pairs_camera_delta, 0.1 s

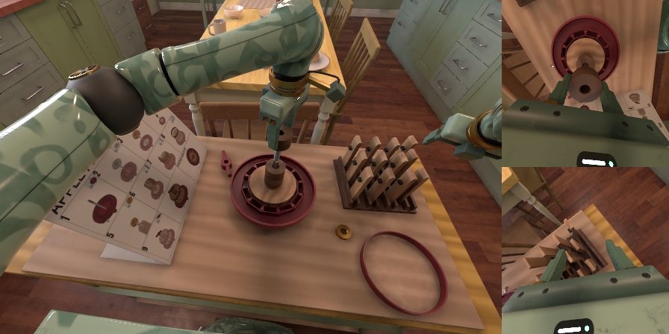R 474 -49 502, 29 12 95, 85 41 -31, 73. L 68 -70 476, 1 62 78, -59 63 -50, 52. Base. Head 7 52. Camera 598, 0 -62 -78

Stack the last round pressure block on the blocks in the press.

R: position x=+0 y=+0 z=+0 | L: position x=+0 y=+4 z=+5 rotation rx=+0.2 ry=-0.2 rz=+0.2 grip=-10 | base forward=+0 left=+0 turn_left=+0.0
